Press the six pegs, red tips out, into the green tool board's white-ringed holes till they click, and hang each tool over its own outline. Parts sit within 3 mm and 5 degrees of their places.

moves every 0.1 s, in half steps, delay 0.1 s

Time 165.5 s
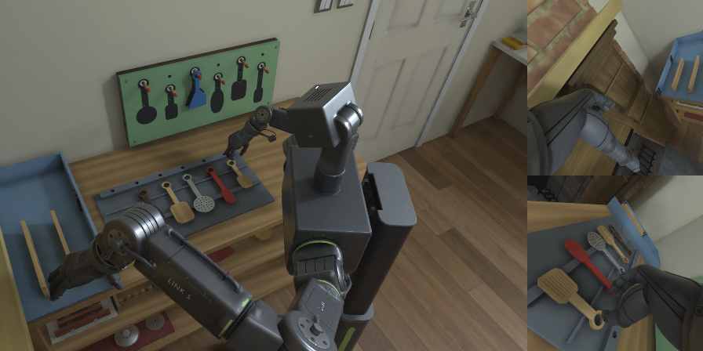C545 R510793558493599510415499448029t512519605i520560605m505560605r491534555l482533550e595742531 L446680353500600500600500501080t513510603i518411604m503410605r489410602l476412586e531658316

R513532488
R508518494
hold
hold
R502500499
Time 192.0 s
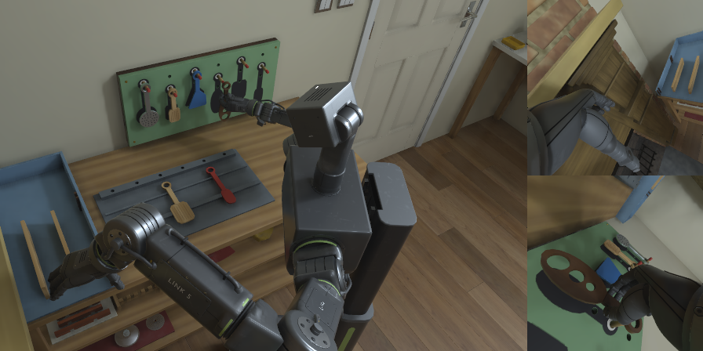C545 R495766615452504588412500452014t512525604i520551605m505551605r491535547l482535543e587740538 L446680353500600500600500501080t513510603i518411604m503410605r489410602l476412586e531658316

R474498543
R482502530
R492504516
hold
R503504500
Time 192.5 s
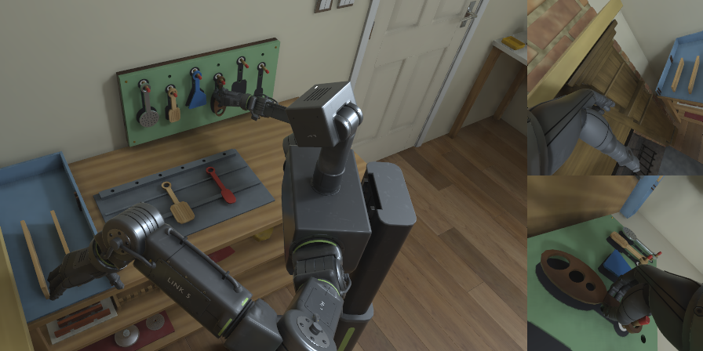C545 R489766622453505588412501453014t512525604i520551605m505551605r491535547l482535543e578738543 L445680353500600500600500501080t513510603i518411604m503410605r489410602l476412586e531658316

hold
hold
hold
hold
R500498497t500506498i499497499m500497499
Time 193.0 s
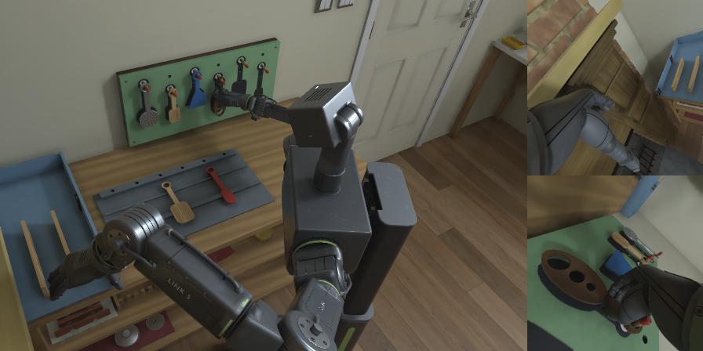C545 R489767623453505588412501453014t512525604i520551605m505551605r491535547l482535543e578739543 L446680353500600500600500501080t513510603i518411604m503410605r489410602l476412586e531658316

Rt500501500i501500500m500500501
Rt500499500i500501500m500501500
Rt500499500i500502500m500502500
Rt500498500i500502500m500503499
Rt500497500i500503500m500503500
Rt501494500i500507500m500507500r500500502l500499503
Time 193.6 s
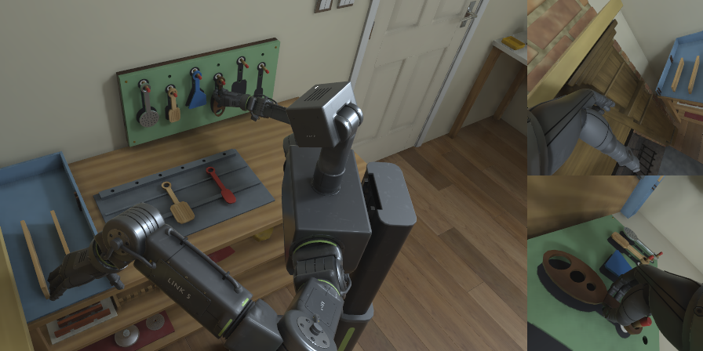C545 R489767623453505588412501453018t512523605i520553606m505553605r491535547l482535543e578739543 L446680353500600500600500501080t513510603i518411604m503410605r489410602l476412586e531658316

Rt501496500r500499503
Rt501498500r500499506l500499505
R503496498
hold
Rr500500502l500500501
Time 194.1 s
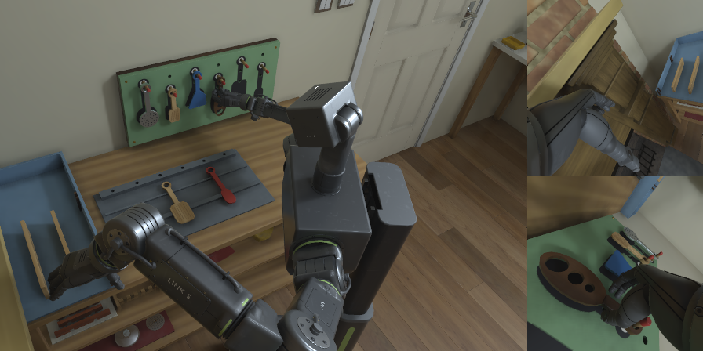C545 R489767622453505588412501453029t513518605i520560606m505560605r492534552l482534547e578739543 L446680353500600500600500501080t513510603i518411604m503410605r489410602l476412586e531658316

Rr500500502l500500501
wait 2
R515498477r500500501l501500501
R525498452497500500500
R524502424487500502500
R511508403472502505500l500499501
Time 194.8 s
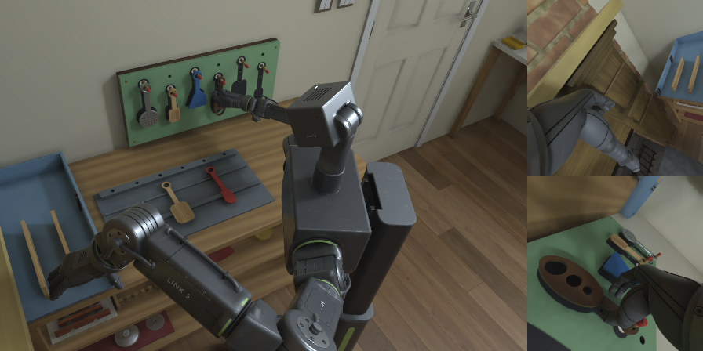C545 R491767620453506588412501453029t513518605i520560606m505560605r492534555l482534549e581739541 L445680353500600500600500501080t513510603i518411604m503410605r489410602l476412586e531658316

R486518382453504507500
R464526368437506506500
R447532355430508501500
R442536347425510495500
R439538344427510488500e483538480
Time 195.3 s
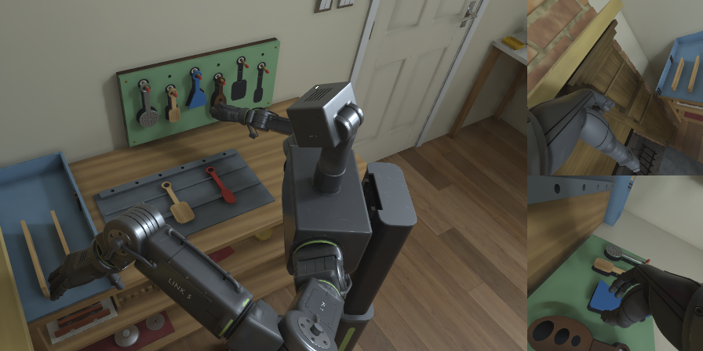C545 R488772596456532584410483459029t513518605i520560606m505560605r492534556l482533550e590743534 L446680353500600500600500501080t513510603i518411604m503410605r489410602l476412586e531658316

R439538344429508480500e467538489
R439538347434502474500e452530505
R439538347435498468500
R437540348439492463500
R437542348440486457500
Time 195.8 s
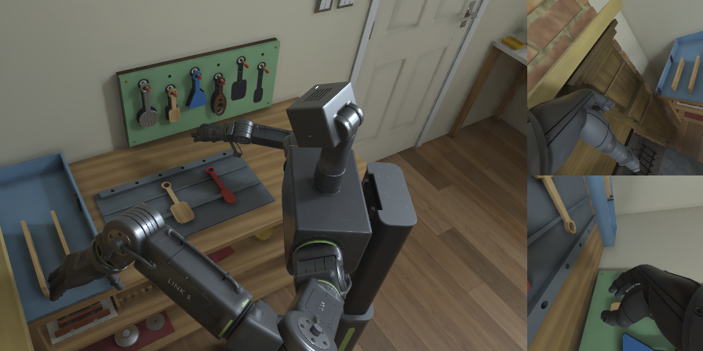C545 R475781563467574559406479474029t513518605i520560606m505560605r492534556l482533550e584751532 L446680353500600500600500501080t513510603i518411604m503410605r489410602l476412586e531658316

R438542350443476455500
R440542351444468454500
R444540361447462457500e378480536
R448538377450460462500e383496515
R462536409460466472500
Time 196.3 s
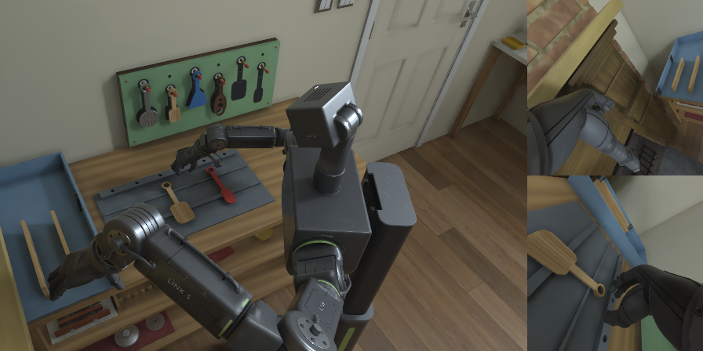C545 R462791531489597521407497464029t513518605i520560606m505560605r492534556l482533550e562748541 L446680353500600500600500501080t513510603i518411604m503410605r489410602l476412586e531658316

R474532440471474484500
R488526469
R494516485
R498508494497498500500
hold
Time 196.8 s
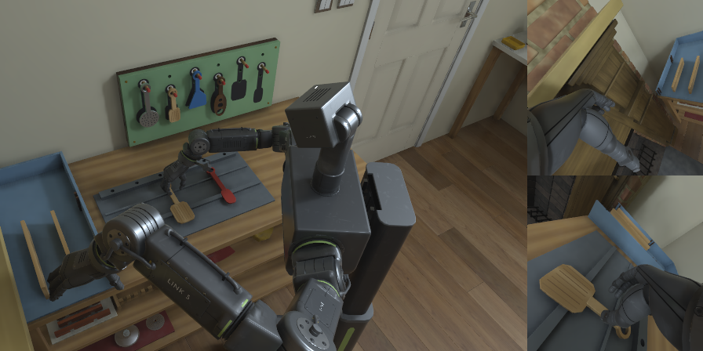C545 R457798517500600501414500449029t513518605i520560606m505560605r492534556l482533550e550750540 L446680353500600500600500501080t513510603i518411604m503410605r489410602l476412586e531658316

hold
hold
hold
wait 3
R501500502
hold
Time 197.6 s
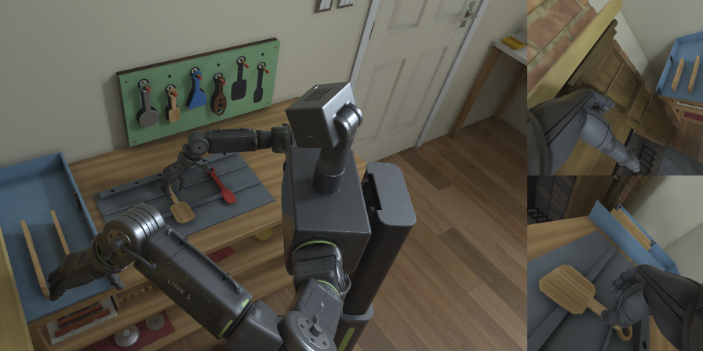C545 R457798517500600500414500448029t513518605i520560606m505560605r492534556l482533550e549751540 L446680353500600500600500501080t513510603i518411604m503410605r489410602l476412586e531658316

hold
R503498500
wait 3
R502514499
R502528499
R502542499
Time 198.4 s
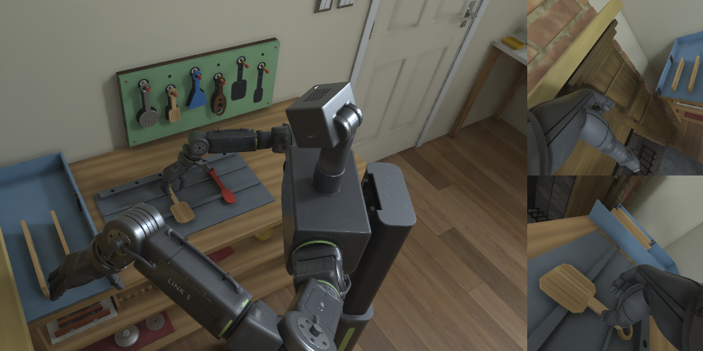C545 R457800517500600500414500448029t513518605i520560606m505560605r492534556l482533550e549751540 L446680353500600500600500501080t513510603i518411604m503410605r489410602l476412586e531658316

R502548499
R500546497
R500540497t500504500i500496500m501497500
R502528499t500506500i500494500m501495500
Ri500494500m500495500
